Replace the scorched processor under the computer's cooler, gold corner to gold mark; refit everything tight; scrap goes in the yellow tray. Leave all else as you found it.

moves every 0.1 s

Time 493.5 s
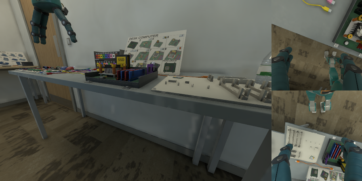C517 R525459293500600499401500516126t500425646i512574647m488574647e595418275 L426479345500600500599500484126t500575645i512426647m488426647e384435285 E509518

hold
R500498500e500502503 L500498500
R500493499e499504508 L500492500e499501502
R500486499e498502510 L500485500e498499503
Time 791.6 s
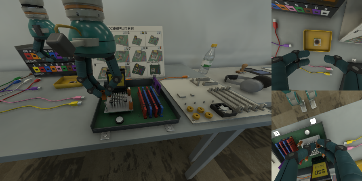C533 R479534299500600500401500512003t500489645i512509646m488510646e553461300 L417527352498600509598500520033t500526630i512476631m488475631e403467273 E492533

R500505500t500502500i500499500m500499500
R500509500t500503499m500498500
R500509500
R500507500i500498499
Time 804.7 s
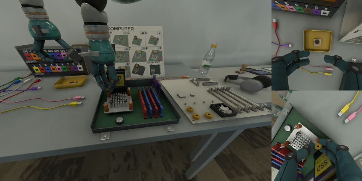C533 R476542318500600500423500563008t500488645i512512646m488513646e547469299 L417527352498600509598500520033t500526630i512476631m488475631e404467273 E492533

hold
R500500500500500500500t500512495i500491497m500489496
R500500500500496500500t500504499i500497499m500496499
R500500501500475500500t500499500i500501500m500501500
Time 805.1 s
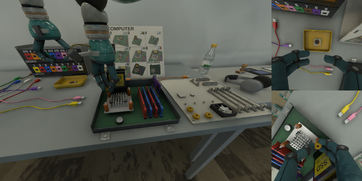C533 R476542318500600500421500562009t500487646i512513646m488513647e547469299 L417527352498600509598500520033t500526630i512476631m488475631e404467273 E492533

R500500501500453499500t500498500i500502500m500502500
R500500501500442499500t500497500i500503500m500504500e499498500
R500500501500439499500t500497500i500504500m500505500
R500500501500439500500t500497499
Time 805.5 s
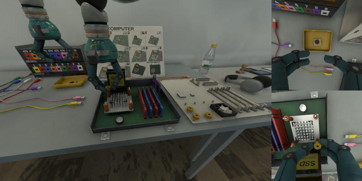C533 R476541318500600500403500478017t500483646i512517646m488517647e547469299 L417527352498600508598500520033t500526630i512476631m488475631e404467273 E492533

R500500501500443500500t500506499i500496500m500495500
R500500501500464500500t500506500i500496500m500495500
Ri500495500m500495500
Rt500501500i500499500m500499500
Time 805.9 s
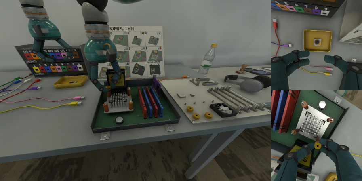C533 R476541318499600500421499439012t500485646i512514647m488515647e547470299 L417527352498600509598500520033t500526630i512476631m488475631e404467273 E492533

R500500500500504499500t500507497i500495498m500494498e498496500
R500500499500525500500t500514493i500491496m500489495e499496500
R500500499500547500500t500518491i500488495m500486494
R500500499500558501500m500488495
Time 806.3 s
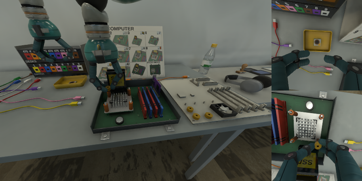C533 R476542318500600500402500481008t500488645i512512646m488513646e547469299 L417527352498600509598500520033t500526630i512476631m488475631e404467273 E492533

R499500499500560501500i500488495m500488495e500499501
R499499499500560501500
R499499499500556500500t500512495i500491497m500491497
R499499499500536500500t500504498i500497499m500497499
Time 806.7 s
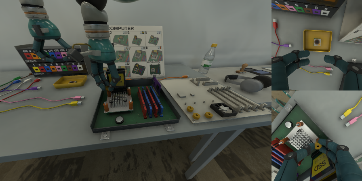C533 R476541318500600500419500559009t500487645i512512646m488513646e547469299 L417527352498600509598500520033t500526630i512476631m488475631e403467273 E492533

R500499500500510500500t500499500i500501500m500501500
R500500501500477500500t500498500i500502500m500502500
R500500501500453500500t500497500i500503500m500503500e500497500
R500500501500442499500i500503500m500504500
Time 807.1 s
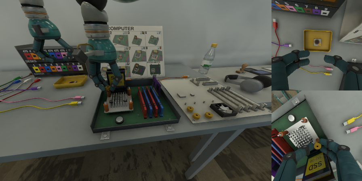C533 R476541318500600500402500522015t500483645i512515646m488516647e547469299 L417527352498600509598500520033t500526630i512476631m488475631e403467273 E492533

R500500501500439499500t500498500
R500501501500439500500m500501500
R500500501500443500500t500504500i500496500m500496500e500499500
R500500501500464500500t500505500m500495500
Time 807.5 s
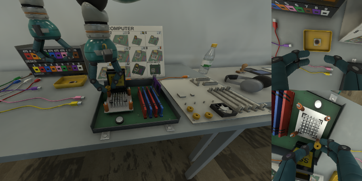C533 R476541318500600500418500443015t500484646i512515646m488516647e547469299 L417527352498600509598500520033t500526630i512476631m488475631e403467273 E492533

Rt500505500i500496500m500495500
Rt500499500i500501500m500495500
R500500500500504500500t500507497i500496498m500496498
R500500499500525500500t500513494i500491496m500492496
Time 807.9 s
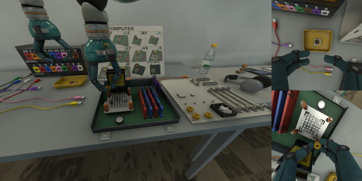C533 R476541318499600500420499440012t500485646i512514646m488513647e547469299 L417527352498600509598500520033t500526630i512476631m488475631e404467273 E492533

R501500499500548500500t500514494i500491497
R500500499500558500500t500512495m500492497e500498500
R500500498500560500500t500512495m500491497
R499499498500561500500t500514494i500491497m500490496
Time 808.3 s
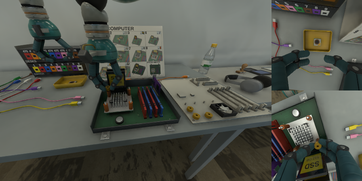C533 R476541318500600500403500525009t500487645i512513646m488513646e547469299 L417527352498600509598500520033t500526630i512476631m488475631e403467273 E492533

R499500499500557501500t500511495i500493497m500492497
R499500499500536501500t500504499i500498499m500497499e500498500
R500499500500509500500t500499500i500501500m500501500
R500500501500477499500t500498500i500502500m500502500
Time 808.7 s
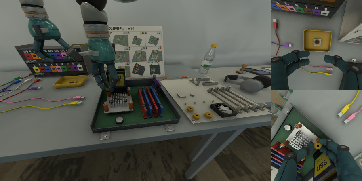C533 R476541318500600500419500558012t500485646i512514646m488514646e547469299 L417527352498600509598500520033t500526630i512476631m488475631e403467273 E492533

R500500501500453500500t500497500i500503500m500503500
R500500501500442500500t500497500i500503500m500503500
R501500501500439500500i500502500e500498500
R500500501500439499500
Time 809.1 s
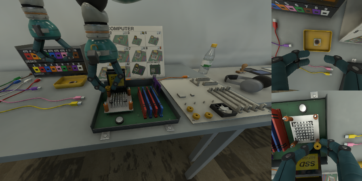C533 R476542318500600500401499489018t500482646i512517646m488517646e547469299 L417527352498600509598500520033t500526630i512476631m488475631e404467273 E492533

R500500502500443499500t500504500i500497501m500496500
R500501500500464500500t500505500
R500500500t500505500i500496500m500496500
Rt500500499i500494500m500501500
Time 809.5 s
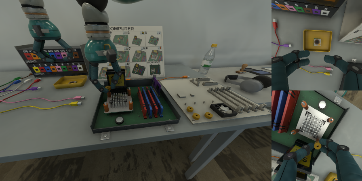C533 R476542318499600500421500439013t500485646i512514647m488515647e547470299 L417527352498600508598500520033t500526630i512476631m488475631e404467273 E492533

R500500500500504500500t500502499i500498499m500499499
R500500500500525500500t500509497i500495498m500494498
R500500500500547500500t500514494i500492496m500490496e499497500
R500500499500558500500t500511495i500493497m500492497
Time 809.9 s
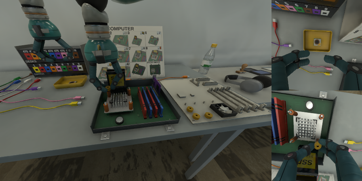C533 R476542318500600500405500470009t500487645i512513646m488513646e547469299 L417527352498600509598500520033t500526630i512476631m488475631e404467273 E492533

R500499499500560500500t500511495i500492497m500492497
R499499499500561501500e500499500
R499499499500556501500t500509497i500493498m500493498
R499499499500536500500t500503499i500498499m500498499
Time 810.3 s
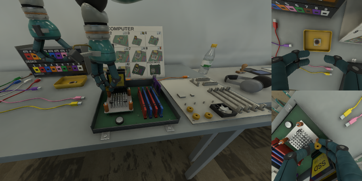C533 R476542318500600500419500559009t500487645i512512646m488513646e547469299 L417527352498600509598500520033t500526630i512476631m488475631e404467273 E492533

R500500500500510500500t500499500i500501500m500501500
R500500500500477500500t500498500i500502500m500502500
R500500501500452500500t500497500i500504500m500503500
R500500501500442499500m500503500e500498501
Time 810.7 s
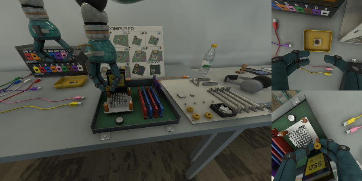C533 R476542318500600500402500521016t500483646i512516647m488516646e547470299 L417527352498600509598500520033t500526630i512476631m488475631e404467273 E492533

R501500501500440499500t500499499
R500500501500440500500t500499499i500502500
R500499501500443500500t500504500i500496500m500497500e499498499
R500500501500464499500t500503501i500495500
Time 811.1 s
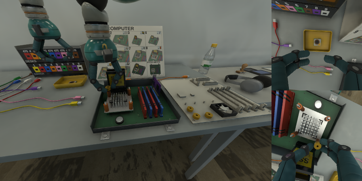C533 R476541318500600500414500448017t500483645i512517647m488517646e547469299 L417527352498600509598500520033t500526630i512476631m488475631e403467273 E492533

R499500500500487500500t500503501i500495500m500496501
Rt500499500i500499500m500496500
R500500500500500500500i500501500m500495500
Rt500505498i500497499m500498499
Rt500513495i500491497m500494497
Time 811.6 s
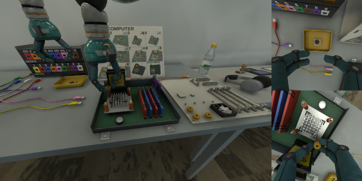C533 R476542318500600500421500438013t500483646i512514647m488513647e547469299 L417528352498600508598500520033t500526630i512476631m488475631e404467273 E492533

Rt500512496i500492497
Rt500512496i500492497m500492497
R500500500500505500500t500512495i500492497m500491497
R500500499500525500500t500512495i500491497
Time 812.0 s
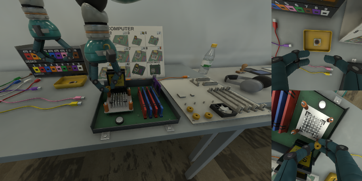C533 R476542318500600500420500441009t500486645i512512646m488513646e547469299 L417527352498600509598500520033t500526630i512476631m488475631e404467273 E492533

R500500499500547500500m500491496
R500500499500558501500t500513494i500491496m500490496e501499501
R500500499500560501500t500514494i500490496
R500500499500561500500t500515493i500489495m500489495
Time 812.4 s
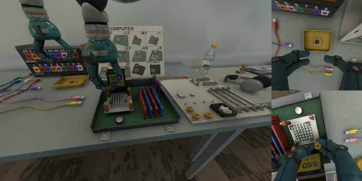C533 R476542318500600500400500503009t500487645i512512646m488513646e547469299 L417527352498600508598500520033t500526630i512476631m488475631e403467273 E492533

R500500499500557500500t500512495i500491497m500491497
R500500499501536500500t500504499i500497499m500497499e500498500
R500500500500510500500t500499500i500501500m500501500
R500500500500478500500t500498500i500502500m500502500
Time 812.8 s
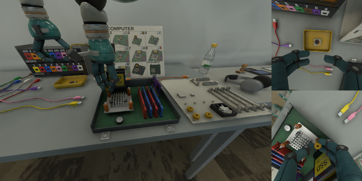C533 R476541318500600500421500562011t500486646i512513647m488514647e547469299 L417527352498600509598500520033t500526630i512476631m488475631e403467273 E492533

R500500501500453500500t500497500i500503500m500503500
R501500501500441500500t500496500i500503500m500504500e500499500
R500500501500439499500
R500499501500439499500t500499500
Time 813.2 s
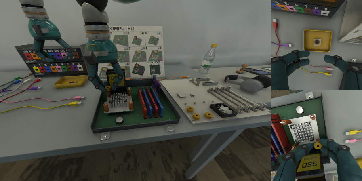C533 R476542318500600500400500500018t500482646i512516647m488517647e547469299 L417527352498600509598500520033t500526630i512476631m488475631e404467273 E492533

R499500501500444499500t500505500i500495500m500496500
R500500501500465500500
R500500500500486500500t500505500i500495500m500495500
Rt500500499i500499500m500495500
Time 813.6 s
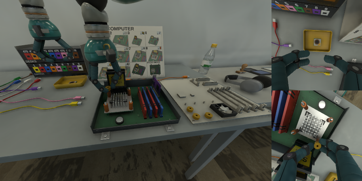C533 R476541318500600500421500439013t500484646i512514647m488515647e547470299 L417527352498600508598500520033t500526630i512476631m488475631e404467273 E492533

R500501500500504500500t500507497i500494497m500496498e499497500
R500501500500525500500t500514494i500489495m500492496e500497501
R501500500500547500500i500490496
R500500499500558501500t500512495m500492497
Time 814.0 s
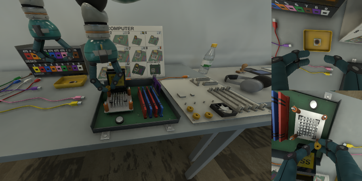C533 R476541318500600500405500470009t500487645i512512646m488513646e547469299 L417527352498600508598500520033t500526630i512476631m488475631e403467273 E492533

R500499499500561501500e501498499
R500500499500561501500t500513494i500490496m500491496
R499500499500557500500t500510496i500492497m500492497
R499500499500536500500t500503499i500497499m500498499
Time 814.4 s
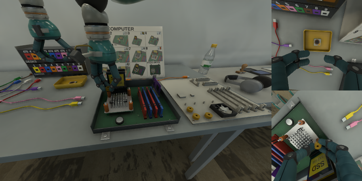C533 R476542318500600500411500545009t500487645i512512646m488513646e547470299 L417527352498600509598500520033t500526630i512476631m488475631e404468273 E492533

R500499500500509500500t500499500i500501500m500501500
R500500500500477500500t500498500i500502500m500503500
R501500501500453500500t500497500i500503500m500504500e500497501
R501500501500442499500t500497500i500503500
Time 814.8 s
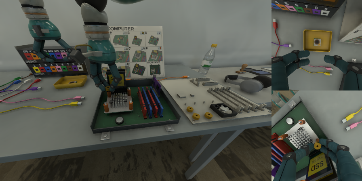C533 R476542318500600500405500532015t500484645i512515647m488516646e547469299 L417527352498600509598500520033t500526630i512476631m488475631e404467273 E492533

R500500501500440499500
R499500501500439500500i500502500
R499500501500444500500t500504500i500495500m500497501e499498500
R500500501500464499500t500505500
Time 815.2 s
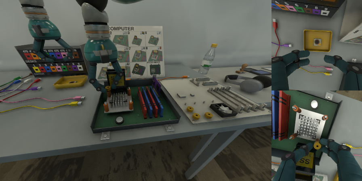C533 R476542318500600500414500448017t500482645i512516647m488517646e547469299 L417527352498600509598500520033t500526630i512476631m488475631e404467273 E492533

R500500500500487500500t500505500i500495500m500496500
R500500500500498500500t500501500i500499500m500495500
R500500500500504500500t500499500m500495500
R500500500500525500500t500505498i500496498m500497499
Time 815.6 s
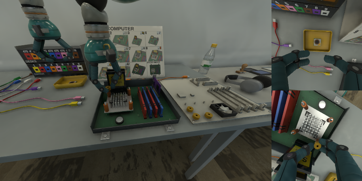C533 R476542318500600500420500440012t500484646i512513647m488514647e547469299 L417527352498600509598500520033t500526630i512476631m488475631e404467273 E492533

R500500499500548500500t500512496i500491497m500494497
R501500499500558501500t500517493i500487495m500490495e501499500
R500500499500560501500t500516493m500489495
R500500499500561500500t500517492i500487495m500488495
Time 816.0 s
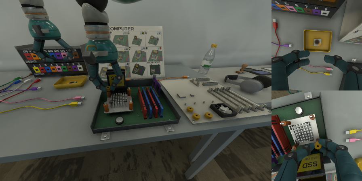C533 R476542318500600500400500503009t500487645i512512647m488513646e547469299 L417527352498600509598500520033t500526630i512476631m488475631e404467273 E492533

R499500499500557500500t500512494i500490496m500491496
R499500499500536500500t500504499i500497499m500497499e500498501
R500500500500509500500t500499500i500501500m500501500
R500500501500478500500t500498500i500502500m500502500
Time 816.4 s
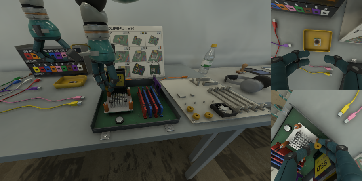C533 R476542318500600500421500562010t500486646i512513647m488514647e547469299 L417527352498600508598500520033t500526630i512476631m488475631e403467273 E492533

R500500501500453500500t500497500i500503500m500503500
R501500501500441500500t500496500i500504500m500505500
R501500501500439500500t500496500i500504500m500505500e500498500
R500500501500439499500m500502500
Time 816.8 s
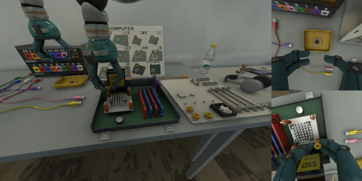C533 R476542318500600500401500488019t500481646i512517647m488518647e547469299 L417527352498600509598500520033t500526630i512476631m488475631e403467273 E492533

R499500501500444499500t500505500i500495500m500495500
R499500500500465500500m500495500
R500500501500487500500t500506500i500494500m500495500
Rt500500499i500494500m500495500
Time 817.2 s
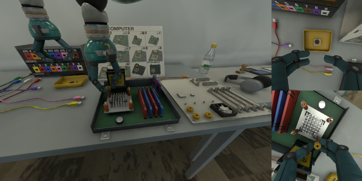C533 R476542318500600500421500439013t500484646i512514647m488515647e547470299 L417527352498600508598500520033t500526630i512476631m488475631e404467273 E492533

R500500500500504500500t500504498i500496498m500497499
R500500500500525500500t500511495i500492496m500493497e501497500
R501500500500547500500t500518492i500488494m500489495
R500499499500558500500t500518492i500488495m500488495
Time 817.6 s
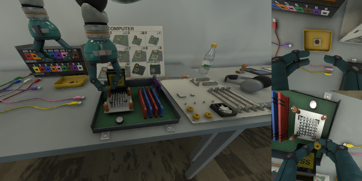C533 R476542318500600500405500470009t500486645i512512646m488513646e547469299 L417527352498600508598500520033t500526630i512476631m488475631e404467273 E492533

R500499499501560501500i500487495e501499500
R500499499501560501500m500488495
R499499499500557501500t500512495i500490496m500491496
R499499500500536500500t500504499i500496499m500497499
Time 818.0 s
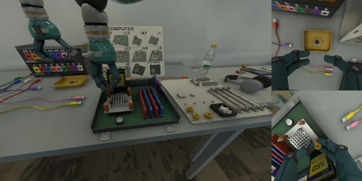C533 R476542318500600500411500545008t500487645i512512647m488513646e547470299 L417527352498600509598500520033t500526630i512476631m488475631e404467273 E492533

R500499500500509500500t500499500i500501500m500501500
R501499500500477500500t500498500i500502500m500502500e500496501
R501500501500453500500t500497500i500503500m500503500
R500500501500442499500t500497499i500503499m500503499
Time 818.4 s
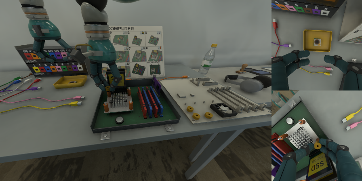C533 R476542318499600500405499532015t500484646i512515647m488515646e548469299 L417527352498600508598500520033t500526630i512476631m488475631e404467273 E492533

R500500501500440499500m500503500
R500500501500439499500i500503499m500501500e499498500
R500501501500444499500t500503501i500496501m500497501
R500500501500464500500t500503501i500496501
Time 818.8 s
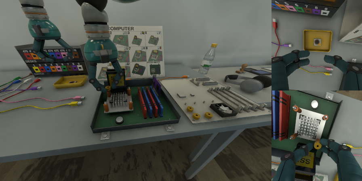C533 R476541318500600500410500457018t500482645i512517646m488517646e547469299 L417527352498600508598500520033t500526630i512476631m488475631e403467273 E492533

R500500500499486500500t500504500i500495500m500496500
Rt500505500i500494500m500495500
Rt500505500i500498499m500499500
Rt500505498i500495498m500495498
Rt500511494i500490495m500490496
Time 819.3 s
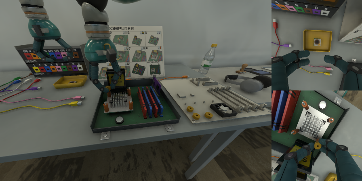C533 R476541318500600499421500438011t500486646i512513647m488514647e547469299 L417527352498600509598500520033t500526630i512476631m488475631e403467273 E492533

Rt500516491i500486494m500486494
hold
R499499500501504500500t500516493i500487495
R500499499501525500500
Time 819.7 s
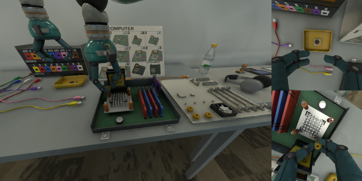C533 R476542318500600500420500440008t500487645i512511646m488513646e547469299 L417527352498600509598500520033t500526630i512476631m488475631e403467273 E492533

R500499499500547500500e500498500
R500500499500558501500
R500500499500561501500
R500499499500561501500e500499500
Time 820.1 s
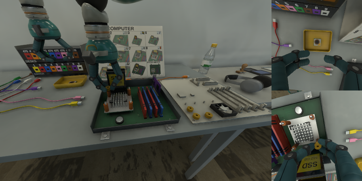C533 R476542318500600500401500514008t500487645i512511646m488513646e548470299 L417527352498600509598500520033t500526630i512476631m488475631e403467273 E492533

R499500499500557500500t500512494i500490496m500490496
R499500499500536500500t500504499i500497499m500497499
R500499500500510500500t500499500i500501500m500501500
R501500500500478500500t500498500i500502500m500502500
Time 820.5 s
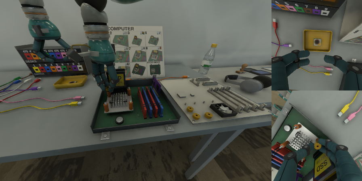C533 R476542318500600500421500562010t500486645i512512647m488514647e547470299 L417527352498600509598500520033t500526630i512476631m488475631e404467273 E492533

R501500501500453500500t500497500i500503500m500503500e500498500
R500500501500441499500t500497500i500503500m500504500
R500500501500439499500
R500501501500439499500
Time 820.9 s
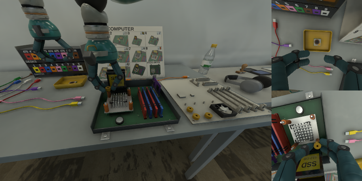C533 R476542318500600500401500488018t500482645i512516647m488517647e547470299 L417528352498600509598500520033t500526630i512476631m488475631e404468273 E492533

R500500501500444500500t500504500i500495500m500496500e500498501
R500500500500464500500t500505500i500494500m500495500
Rt500505500i500494500m500495500
R500499501500498500500t500501500i500498499m500499500
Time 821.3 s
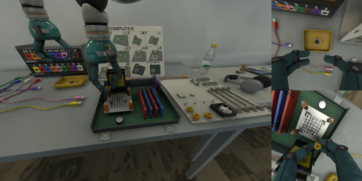C533 R476542318500600500421500439012t500485646i512513648m488515647e547469299 L417527352498600509598500520033t500526630i512476631m488475631e404467273 E492533

R500500501500504500500t500507497i500494497m500495498
R500500500500525500500t500514494i500489495m500490496
R500500499500547500500t500517492i500486494m500487494
R500499499500558501500m500487494e500499500
